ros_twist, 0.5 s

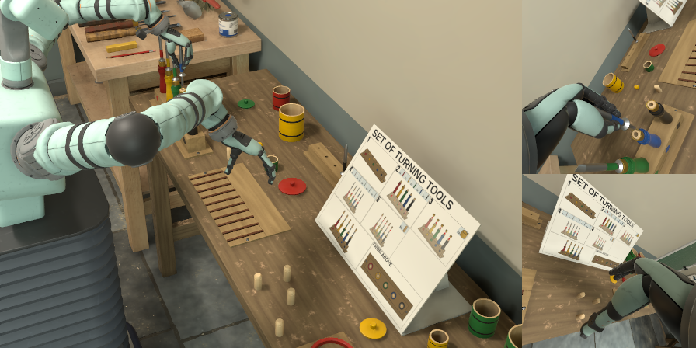R 463 -320 266, 0 0 -100, 78 -63 0, 81, tips 13 -10 103, 18 89 104, 3 90 105. L 501 276 253, 0 -1 -100, -93 36 0, 0, tips 11 -32 104, 21 -45 106, 5 -43 104. Base. Camera -11 -1456 1146, 33 74 -58, 91 -40 0

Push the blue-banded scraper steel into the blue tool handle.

right_twist: {linear: {x: 0.002, y: -0.005, z: -0.002}, angular: {x: 0.00, y: 0.00, z: 0.00}}
right_gripper: {position: 0.081}
right_thumb: {thumb_x: 0.000, thumb_y: 0.000, thumb_z: 0.000}
right_index: {index_x: 0.000, index_y: 0.000, index_z: 0.000}
right_middle: {middle_x: 0.000, middle_y: 0.000, middle_z: 0.000}
left_twist: {linear: {x: 0.001, y: -0.004, z: 0.000}, angular: {x: 0.00, y: 0.00, z: 0.00}}
left_gripper: {position: 0.000}
left_thumb: {thumb_x: 0.000, thumb_y: 0.000, thumb_z: 0.000}
left_index: {index_x: 0.000, index_y: 0.000, index_z: 0.000}
left_middle: {middle_x: 0.000, middle_y: 0.000, middle_z: 0.000}
cmd_vel: {linear: {x: -0.005, y: 0.017}, angular: {z: 0.001}}
